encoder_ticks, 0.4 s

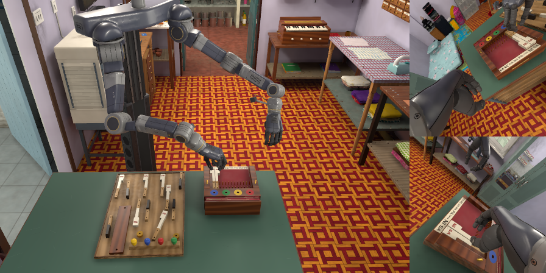R joints 31 33 -58 71 46 -51 -30, 568 -84 959, 7 6 -100, 71 70 9, 19, tips 15 30 124, 24 64 125, 6 64 126, -10 41 59, -22 40 54. L joints 23 63 -62 31 79 -62 -52, 647 198 990, -13 5 -99, -64 76 12, 20, tips 15 -29 124, 21 -64 125, 4 -64 126, -12 -65 122, -28 -67 109. Torso joints 778. Base. Camera 1282 -954 1890, -55 62 -56, 75 67 0
2405,2422,1393,2851,2575,1468,1707,19,15,30,124,24,64,125,6,64,126,-10,41,59,-22,40,54,2307,2760,1341,2405,2951,1339,1455,20,15,-29,124,21,-64,125,4,-64,126,-12,-65,122,-28,-67,109,778,0,0,2048

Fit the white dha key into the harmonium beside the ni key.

2591,2348,1388,2979,2584,1346,1595,20,15,29,124,24,65,125,6,64,126,-10,42,64,-21,40,59,2306,2760,1341,2404,2951,1338,1454,20,15,-30,125,21,-64,125,4,-65,125,-12,-65,122,-28,-67,109,777,0,0,2048
